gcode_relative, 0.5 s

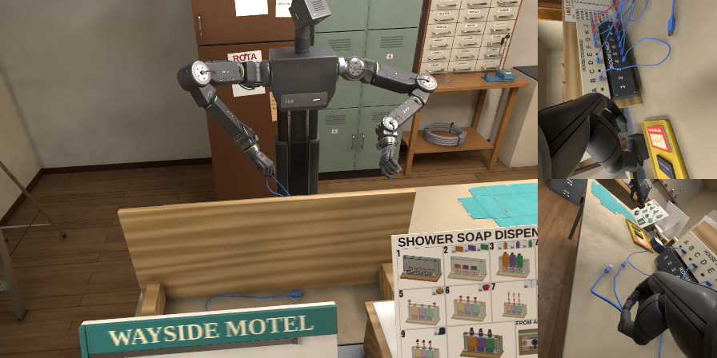R 332 -176 131, 2 3 -100, 60 80 4, 0, tips 14 34 92, 16 44 93, 5 38 53, -8 36 46, -18 36 43. L 471 301 187, 56 47 -68, -64 77 0, 15, tips 14 -20 91, 14 -59 92, 5 -36 63, -8 -34 55, -18 -33 50. Base. Camera 1718 -228 1019, -84 3 -54, 6 100 -4

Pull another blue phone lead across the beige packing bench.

T1 G91 G1 X-5.0 Y-7.7 Z-6.2 A-1.1 B0.6 C-0.1 S0.0
T1 M100 (thumb) -2.5 -8.4 9.1
T1 M100 (index) -2.5 7.2 8.9
T1 M100 (middle) 0.0 0.0 -1.1
T1 M100 (ring) 0.7 1.3 -0.4
T2 G91 G1 X0.1 Y-0.3 Z0.0
